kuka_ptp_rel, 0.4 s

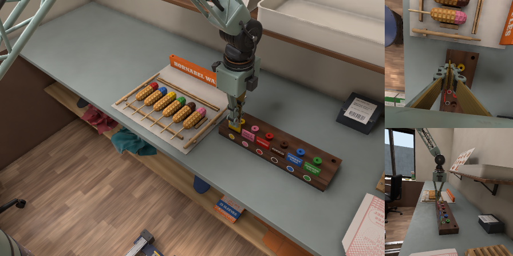R joints 13 50 93 0 37 -103, 856 -193 880, 0 0 -100, 100 0 0, 1. Torso joints 154. Camera 252 -576 1622, 48 47 -74, 65 -76 -7

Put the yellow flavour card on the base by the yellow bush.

PTP_REL {A1 1.64, A2 0.81, A3 -0.62, A4 6.12, A5 0.77, A6 -6.79}
GRIP(0.0)
